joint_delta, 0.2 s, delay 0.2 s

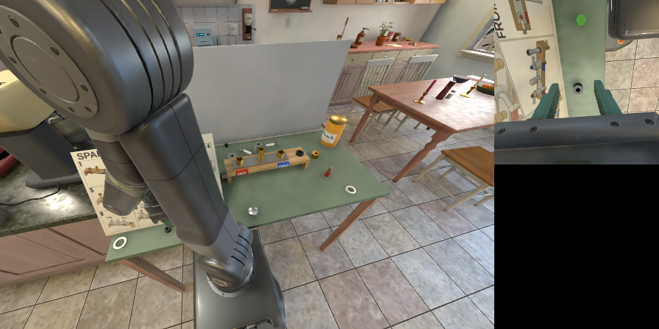R joints -59 15 125 -1 40 -31, 248 182 98, 1 -1 -100, -100 -1 -1, 50. Torso joints 540. Base. Head -14 46. Camera -92 -18 662, 68 -17 -72, -24 -97 0

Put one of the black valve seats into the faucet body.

R458558461505478538500 B500500500
